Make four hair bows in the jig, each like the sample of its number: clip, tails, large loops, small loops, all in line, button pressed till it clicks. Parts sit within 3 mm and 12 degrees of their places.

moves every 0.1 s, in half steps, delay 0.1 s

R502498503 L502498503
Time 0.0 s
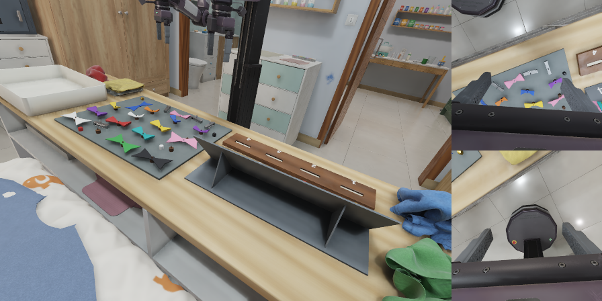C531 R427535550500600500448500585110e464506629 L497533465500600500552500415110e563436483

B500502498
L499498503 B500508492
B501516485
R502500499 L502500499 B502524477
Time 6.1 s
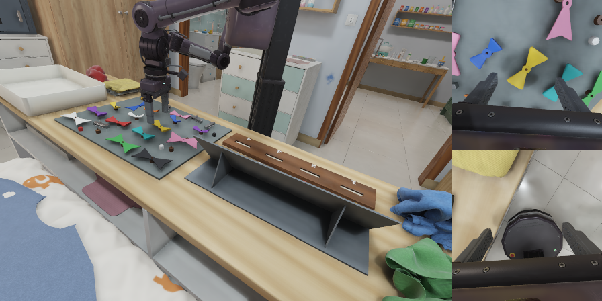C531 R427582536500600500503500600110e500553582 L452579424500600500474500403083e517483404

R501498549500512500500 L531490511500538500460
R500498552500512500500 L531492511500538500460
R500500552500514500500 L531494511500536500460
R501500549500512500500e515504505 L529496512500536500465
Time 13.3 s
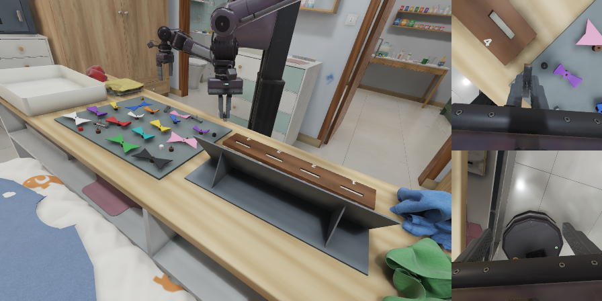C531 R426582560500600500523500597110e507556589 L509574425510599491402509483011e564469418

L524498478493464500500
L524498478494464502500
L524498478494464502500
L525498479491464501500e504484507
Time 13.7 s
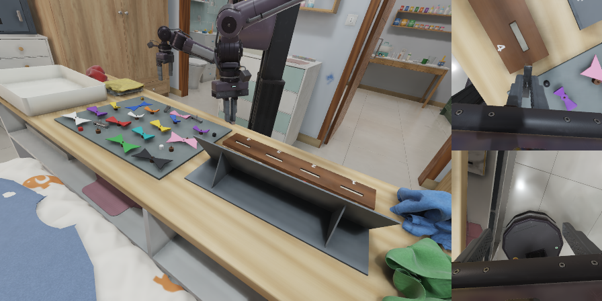C531 R426582560500600500523500597110e507556589 L513574421513599489409508460011e567468421

L525498479491464501500e502478506
L524498478492464503500
L524498475492464503500
L527498476491466501500
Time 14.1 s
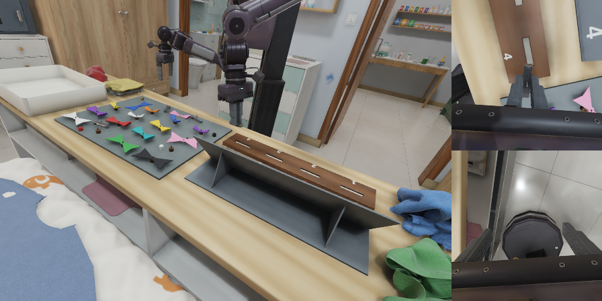C531 R426582560500600500523500597110e507556589 L519574415515598487426503433011e569464423

L529498475491468501500
L524498475493478500500
L519498481497490499500
L511498491
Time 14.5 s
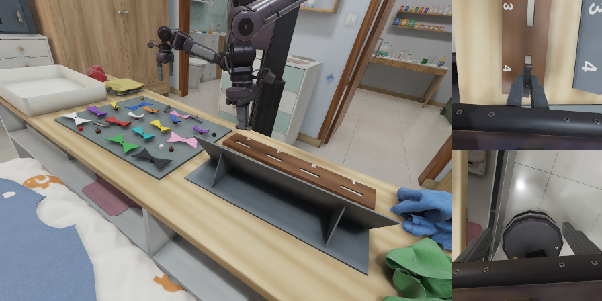C531 R426582560500600500523500597110e507556589 L524574409518597485443498418011e571463425

hold
L504498502
hold
L502500503
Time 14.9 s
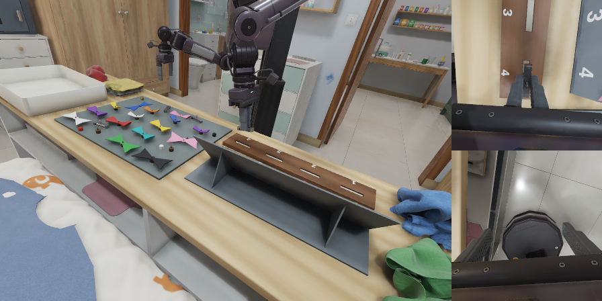C531 R426582560500600500523500597110e507556589 L525574407518597486444498417011e572463426

L501512502498498501500e496512493
L503526501e492518488
L504538500e488518484
L506542498500498500500e484516482
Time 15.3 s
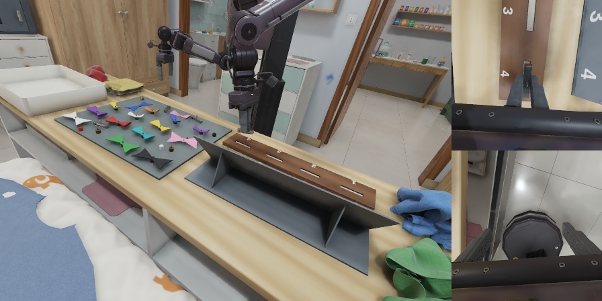C531 R426582560500600500523500597110e507555589 L526577408518597485444498417011e571464425

L504536500e485516484
L503526501
L501516502
L501510502
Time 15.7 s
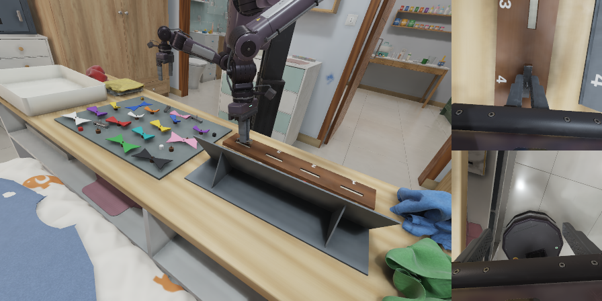C531 R426582560500600500523500597110e507556589 L526585407519597485445498416011e568467421

hold
hold
hold
L501502502500500500514
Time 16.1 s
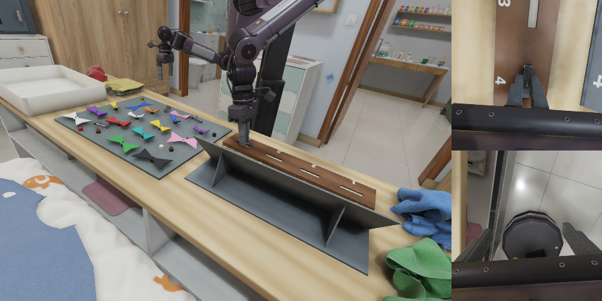C531 R426582560500600500523500597110e507556589 L526586407518597485445498416011e568468421

hold
hold
hold
hold
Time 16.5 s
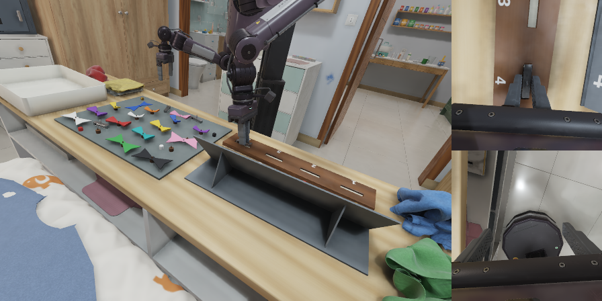C531 R426582560500600500523500597110e507556589 L526587407518597486445498416022e568468421

hold
L502488503
L502474503501500502500
L495460503505504504500
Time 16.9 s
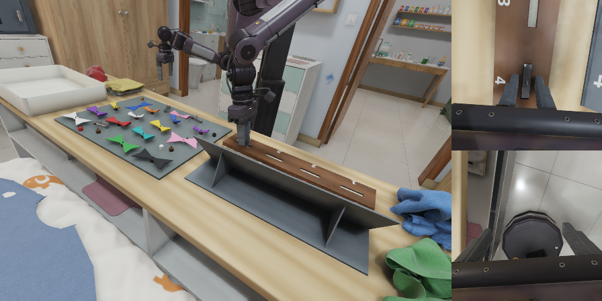C531 R426582560500600500523500597110e507556589 L526586407518597485445498416025e568468421

L485448502506512506500e522486524
L474456500508520505500
L462478500508530502500
L452494500507536500540
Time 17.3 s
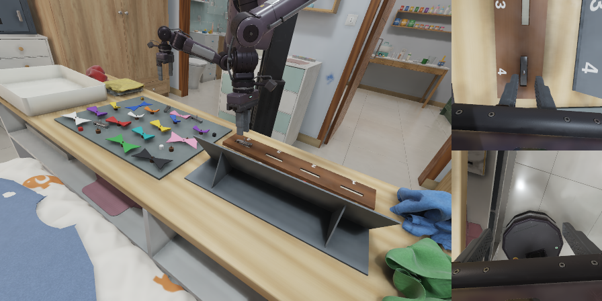C531 R426582560500600500523500597110e507556589 L523577407514598488438500421025e572464425

L451500498507536500540
L452500500507536500540
L453498501508536502540e473514477
L453498501508536502540e471516476
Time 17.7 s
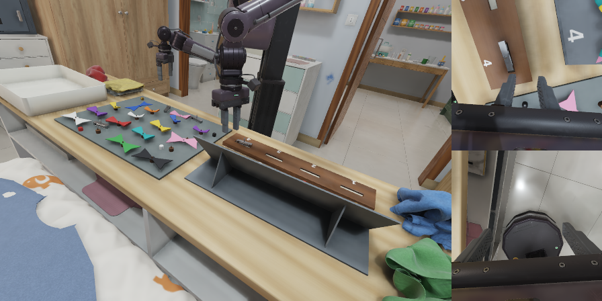C531 R426582560500600500523500597110e507556589 L512577407511599491419504441040e565466419

L452498500507536503540e469514477
L452498500506536501539e470512479
L452498500507536503500
L452498500505536504500
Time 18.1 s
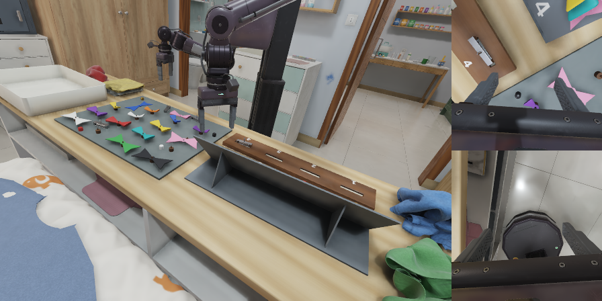C531 R426582560500600500523500597110e507556589 L501576406508600494406505466095e558469415

L453498501505538504500
L453498501504538502500
L452500500504536502500
L450498499505534504500
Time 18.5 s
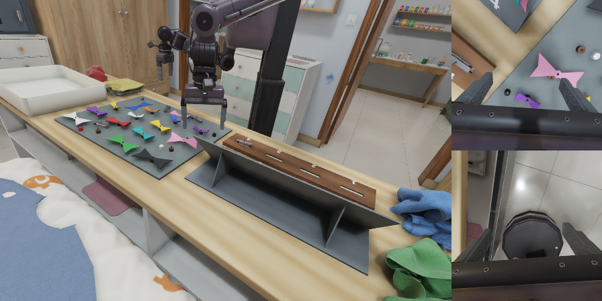C531 R426582560500600500523500597110e507556589 L492576406505600496401504491105e551471411

L450498499505534504500
L455498500503526505500
L465498501502512503500
L479498501502504503500
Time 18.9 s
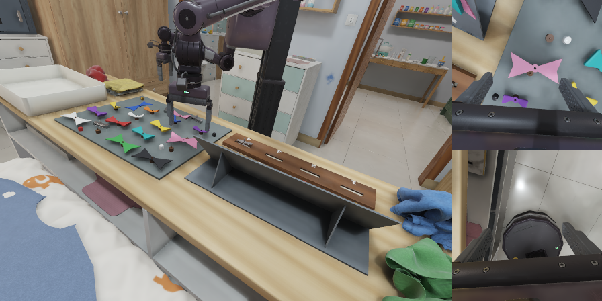C531 R426582560500600500523500597110e507556589 L479577405501600499402501519105e544473408

L492498503
hold
hold
hold
L514498500498490501460
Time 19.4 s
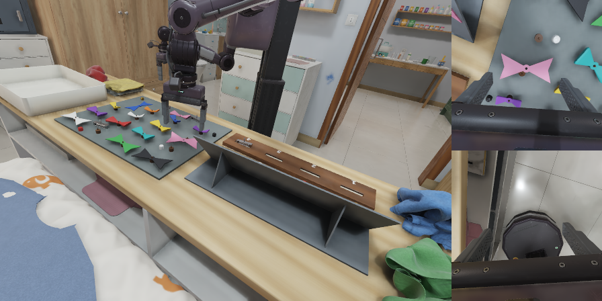C531 R426582560500600500523500597110e507556589 L476576405500600500402500521105e542474407

L529498501498480501460
L541498505500474500460e533498510
L548498505500468500500e535496513
L550498504500464500500e537488517
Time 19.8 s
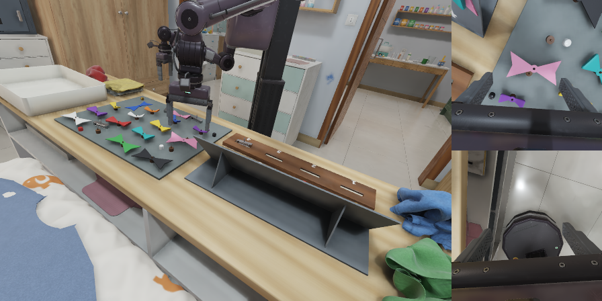C531 R426582560500600500523500597110e507556589 L481576405500600500400500508104e547473409

L553498502500462500460e536488520
L552498503500464500460e539490520
L552498503500464500460
L550498504500464500500
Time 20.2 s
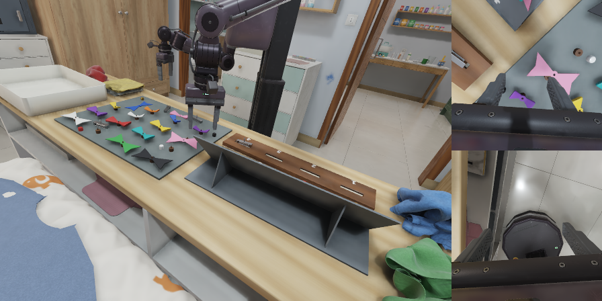C531 R426582560500600500523500597110e507556589 L492576406500600500402500480065e556470413

L550498504500464500500
L552500503500464500500
L552498503500464500500
L552498503500464500500e538496530
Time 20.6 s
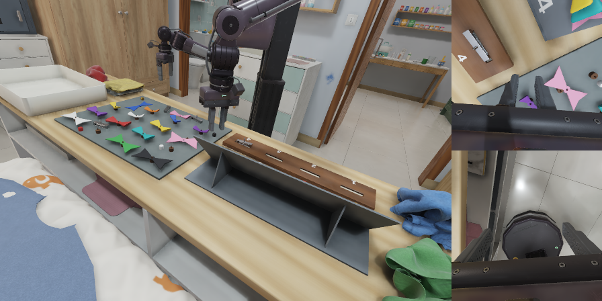C531 R426582560500600500523500597110e507556589 L503576406500600500411500454025e565467419

L550498504500464500500e537500531
L550500504500464500500
L552498503500466500500
L554498503500466500500
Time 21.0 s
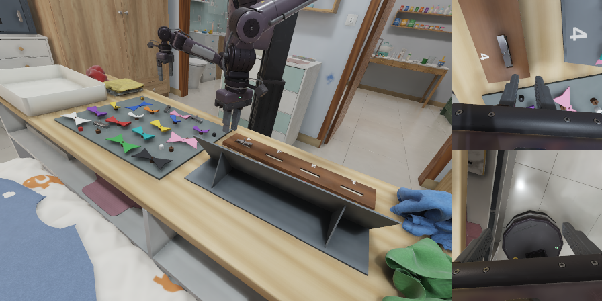C531 R426582560500600500523500597110e507556589 L514577407500600500428500431025e573466426

L553498504500470500500e522482531
L544500503500482500500e512476523
L532498501500494500500e504476514
L515498502e498486504
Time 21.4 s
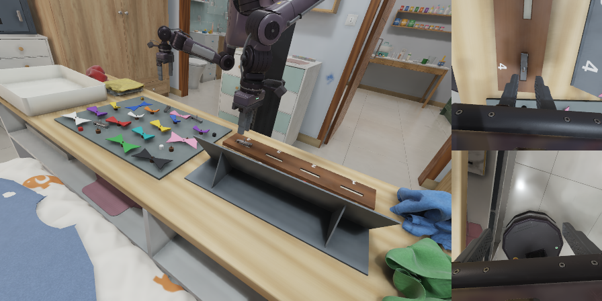C531 R426582560500600500523500597110e507556589 L525576407500600500444500417025e578462433

L506498501500500500500
hold
hold
L501510502495498492500e478494476
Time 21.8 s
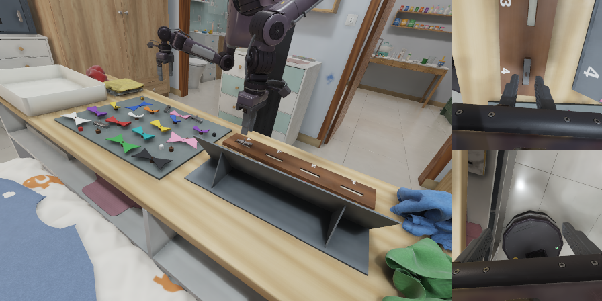C531 R426582560500600500523500597110e507556589 L526576407500600500444500417025e578460434

L501522502490498485500e459490458
L499536503492498488500e464502459
L499542503
L502534503
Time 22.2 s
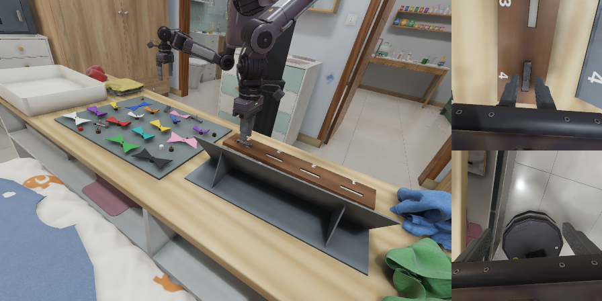C531 R426582560500600500523500597110e507556589 L526581407507600495445500416025e572460427

L504520502
L504508502
hold
hold
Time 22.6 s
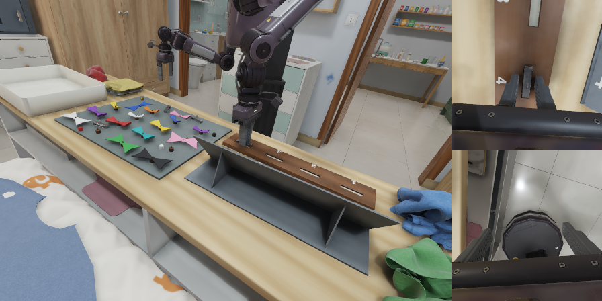C531 R426582560500600500523500597110e507556589 L527587407508600495445500416025e569462424

L501498502499500498483
hold
hold
hold
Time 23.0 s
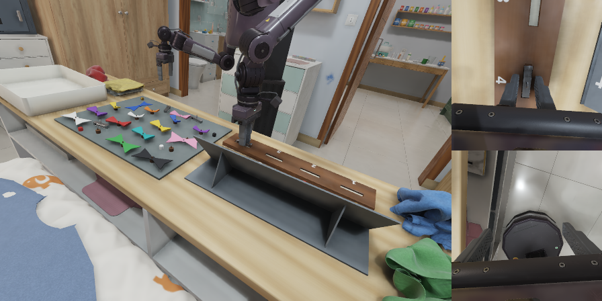C531 R426582560500600500523500597110e507556589 L526587407509599495445500416024e569462424

hold
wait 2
L501498502501500502490
hold
L501500502498500501500
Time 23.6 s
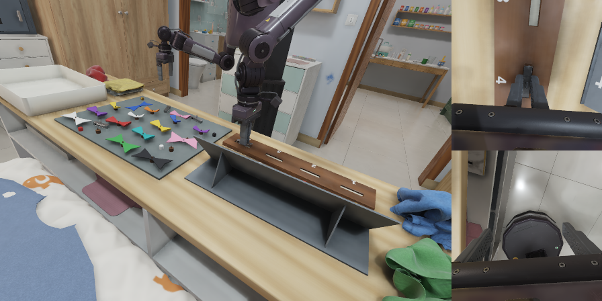C531 R426582560500600500523500597110e507556589 L526587407508600495445500416011e569462424

hold
hold
hold
L503490501
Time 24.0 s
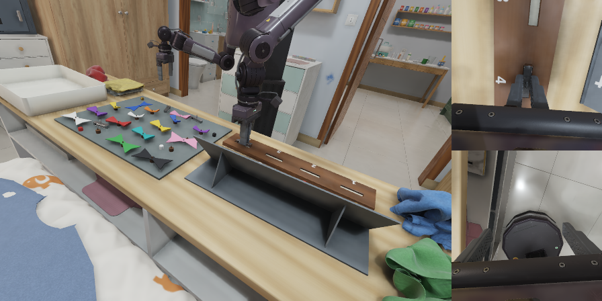C531 R426582560500600500523500597110e507556589 L526587407508600494445500416011e569462424

L501478502501500502500
L498462504504502507500
L497454507509502513500e519468533
L499460506508502512500e510466527
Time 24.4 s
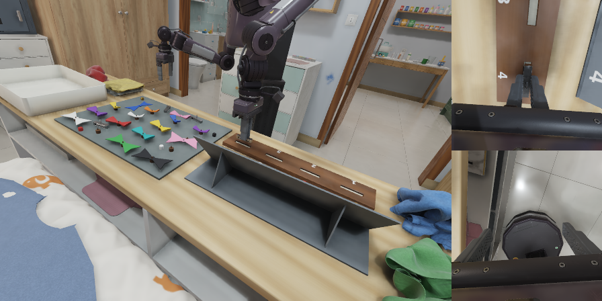C531 R426582560500600500523500597110e507556589 L526581407504600497445500417011e571460427

L498472504504502507500e500474514
L498486501e495486503
hold
hold
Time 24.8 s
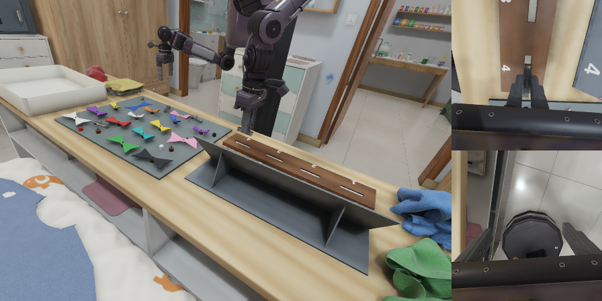C531 R426582560500600500523500597110e507556589 L525576408500600500444500417011e572454431

hold
L504510502
L503524501
L500536500
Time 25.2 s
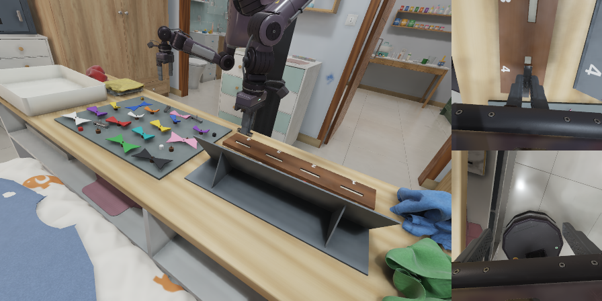C531 R426582560500600500523500597110e507556589 L525578408500600500444500417011e572454431

L501540502
L503530501
L501518502
L502512503
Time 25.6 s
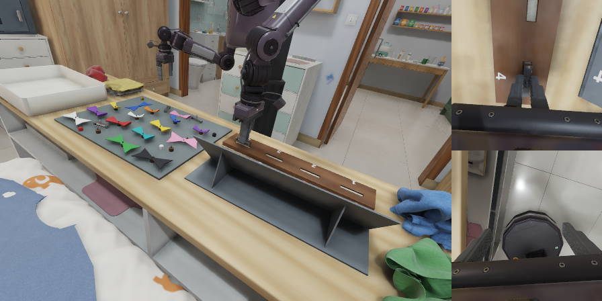C531 R426582560500600500523500597110e507556589 L525586407500600500444500417011e570458426

L502510503
hold
hold
hold
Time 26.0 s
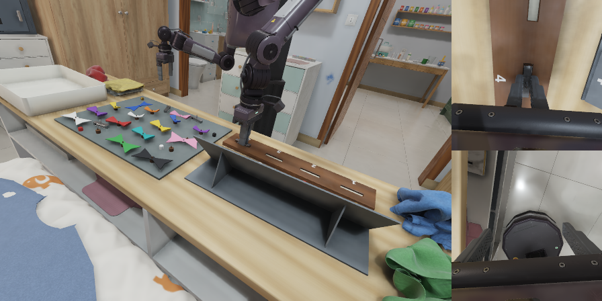C531 R426582560500600500523500597110e507556589 L525587408500600500444500417011e569459425

L501498502500500500514
hold
hold
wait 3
L503496501
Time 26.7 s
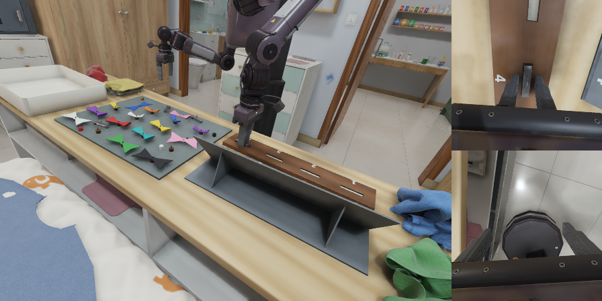C531 R426582560500600500523500597110e507556589 L525587407500600500444500417025e569459425

L503482501e508496509
L501466502e514488517
L492452503500508500500
L482448502500516500500
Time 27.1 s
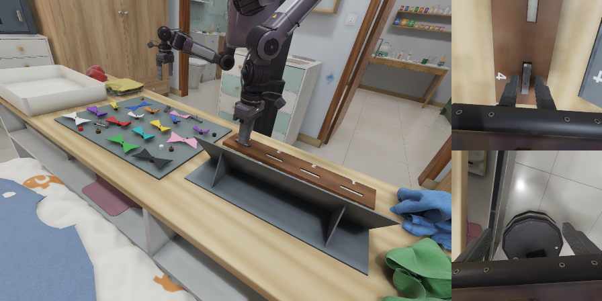C531 R426582560500600500523500597110e507556589 L525584407500600500444500417025e571458427

L468466502500526500500
L457488499500532500540
L451498498500536500540
L452498500500538500540
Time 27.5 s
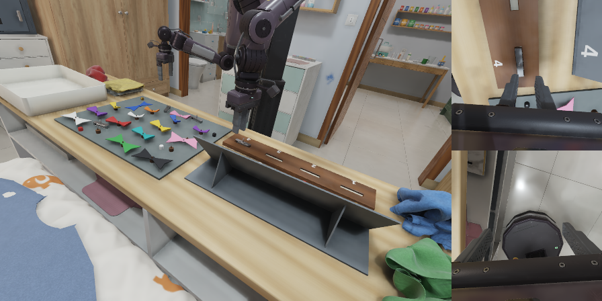C531 R426582560500600500523500597110e507556589 L519576407500600500430500429025e568455426

L453498501500536500540e473516472
L453498501500536500540
L452498500500536500540
L454500498500536500540
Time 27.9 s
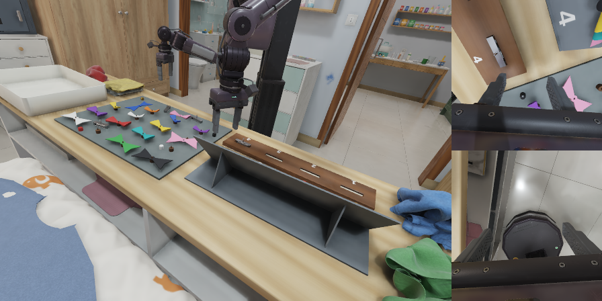C531 R426582560500600500523500597110e507556589 L508576407500600500413500451065e562457420

L452500500500538500500
L452498500499536503500
L452498500499536503500
L455498500500536500500
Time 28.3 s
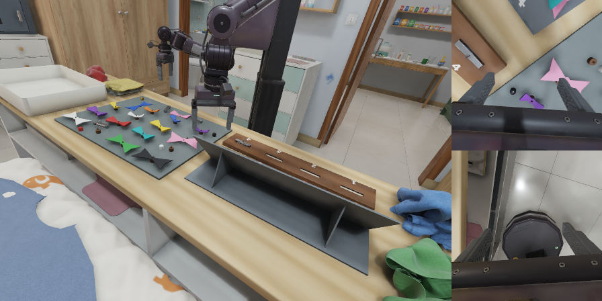C531 R426582560500600500523500597110e507556589 L498577406500600500403500474099e554460415

L454498498500536500500
L452498500500536500500
L451498501498534501500
L451498501498530501500
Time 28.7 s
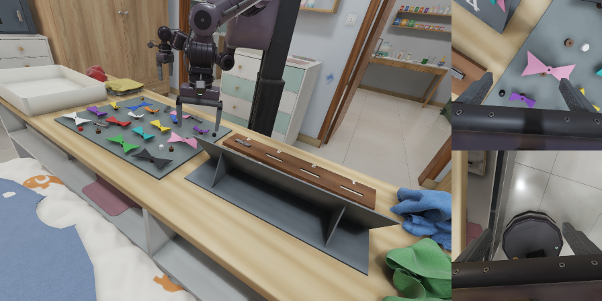C531 R426582560500600500523500597110e507556589 L486577405500600500400500505105e546464410

L460498500500520500500
L472498501
L487498501
hold
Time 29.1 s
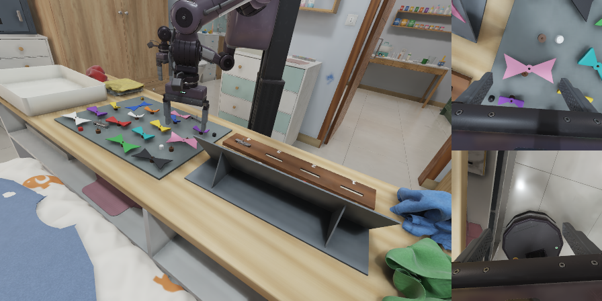C531 R426582560500600500523500597110e507556589 L477577405500600500402500521105e540468407

hold
L501506502509500499500
L501512502517500496500
L503514501526500493500
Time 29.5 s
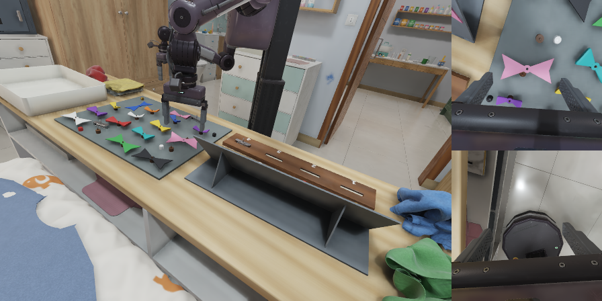C531 R426582560500600500523500597110e507556589 L477577405501600503402500520105e539468407

L503514501531500492500
L501516502532500494500
L501520502530500495500
L501528502518500495500
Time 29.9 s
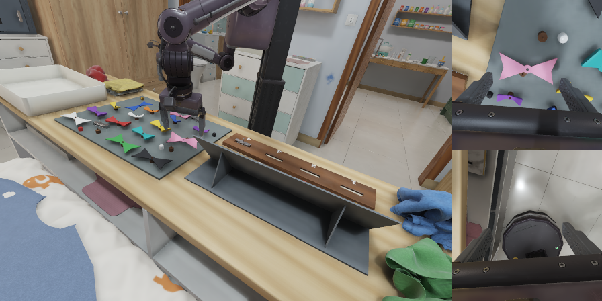C531 R426582560500600500523500597110e507556589 L476581405506597524402501521105e533473405

L502536503
L502530503
L504518502
L503506501
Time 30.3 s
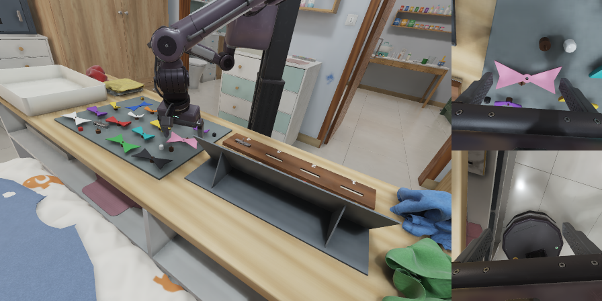C531 R426582560500600500523500597110e507556589 L476588405508594532402501521105e528477404

hold
L501498502498500501491
hold
hold
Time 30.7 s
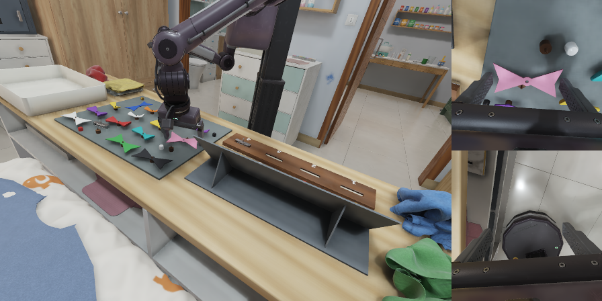C531 R426582560500600500523500597110e507556589 L476589405507594532402501521105e527477404

L503498501500500500491
L501498502500500500492
L501498502
hold
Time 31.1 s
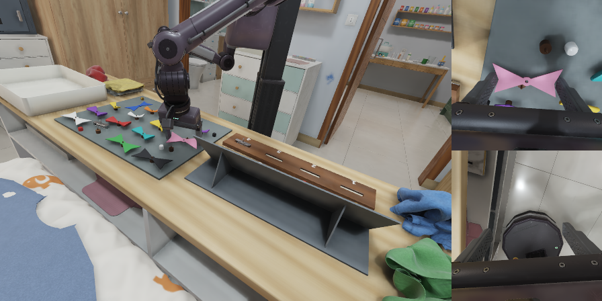C531 R426582560500600500523500597110e507556589 L476589405507595532402501521093e527477404

L501498502500500500493
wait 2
L503484501498500501500
L503468501497500502500
L510444501490502504500
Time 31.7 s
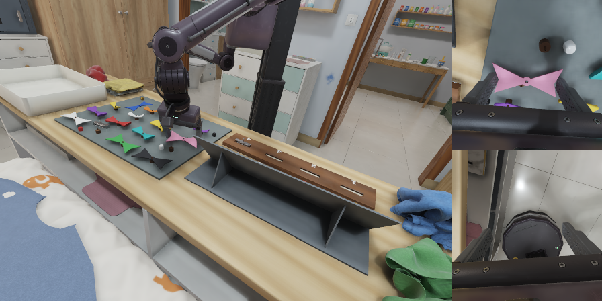C531 R426582560500600500523500597110e507556589 L476587405507595531402501521093e528477404

L525430503486506504500e552466512
L562452504485514507500e572454520
L594484506485522510500e579446531
L610498508485526510500e575440540
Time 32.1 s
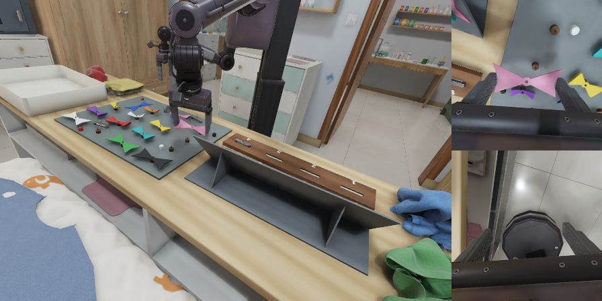C531 R426582560500600500523500597110e507556589 L483577405505597522403499526093e540468407

L608500509485526507500e568442544
L607504508485524507500e561450547
L605510509485524507500e554454548
L595514508486522504500e541464542
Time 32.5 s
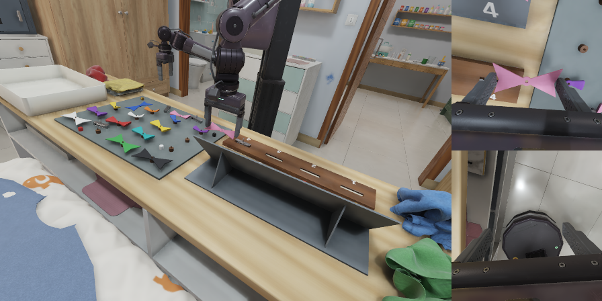C531 R426582560500600500523500597110e507556589 L509577406502600509411498546093e556456417

L580516506488516503500
L555510505490508504500
L535504504494504502500
L517500501
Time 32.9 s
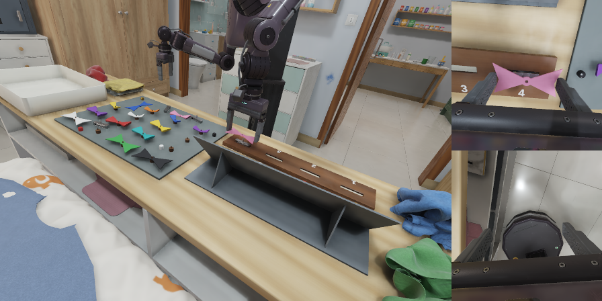C531 R426582560500600500523500597110e507556589 L524580408500600500417500555093e563449425

hold
hold
L501504502
L501512502
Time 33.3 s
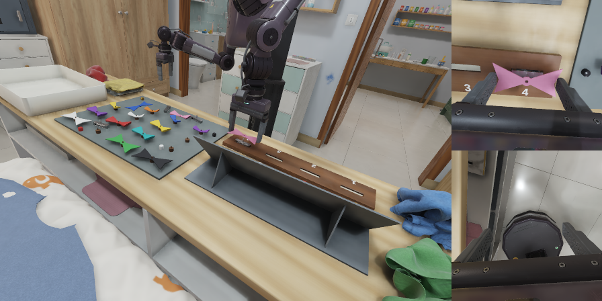C531 R426582560500600500523500597110e507556589 L525581408500600500417500556093e563449426

L501514502
L500512500
L500510500
L501510502
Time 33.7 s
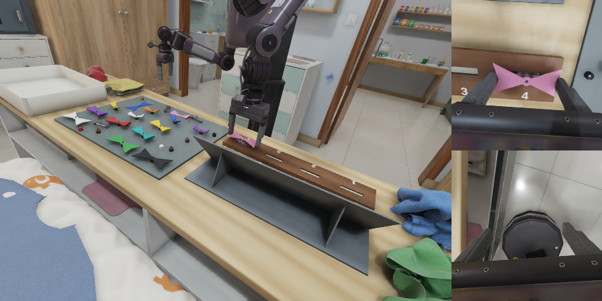C531 R426582560500600500523500597110e507556589 L525584407500600500417500556093e562450424

L502510503
L501510502
hold
hold
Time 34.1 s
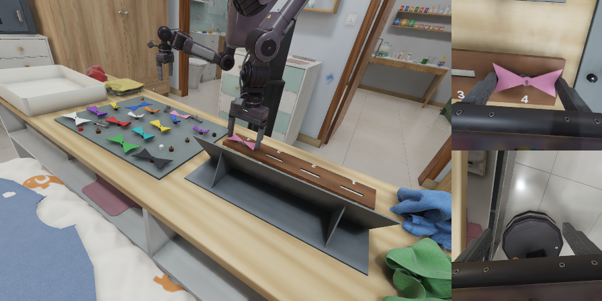C531 R426582560500600500523500597110e507556589 L525586407500600500417500556093e561452422

hold
hold
L502500503500498500510
hold
hold
